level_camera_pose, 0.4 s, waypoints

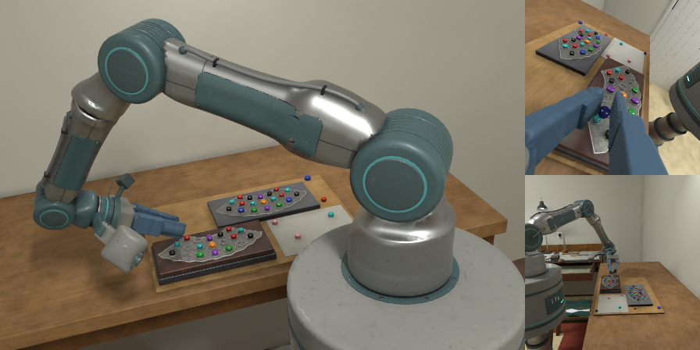R -224 672 1057, 82 49 30, 39 -9 -91, 14. Base. Camera 755, -4 47 88, 100 8 0
R444668514582549530539491409014 B500500500

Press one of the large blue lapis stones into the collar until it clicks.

R449672505583549525533492406008
